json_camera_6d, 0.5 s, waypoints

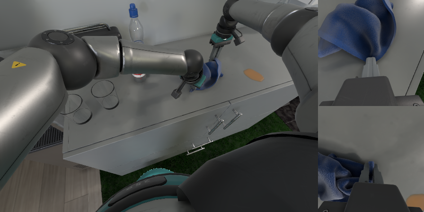R 264 -218 633, 1 55 84, 94 -29 18, 7. L 152 -84 551, 31 13 94, 79 52 -33, 0. Camera 1298, 0 -54 -84
{"right": {"position": [0.264, -0.218, 0.633], "rotation": [-0.336, -0.787, 0.517, 0.942, -0.287, 0.175], "gripper": 0.007}, "left": {"position": [0.152, -0.084, 0.551], "rotation": [0.535, -0.842, -0.064, 0.786, 0.524, -0.329], "gripper": 0.000}}

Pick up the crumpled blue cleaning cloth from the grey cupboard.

{"right": {"position": [0.264, -0.218, 0.633], "rotation": [-0.336, -0.788, 0.517, 0.942, -0.287, 0.175], "gripper": 0.006}, "left": {"position": [0.153, -0.097, 0.530], "rotation": [0.539, -0.840, -0.061, 0.786, 0.527, -0.323], "gripper": 0.044}}
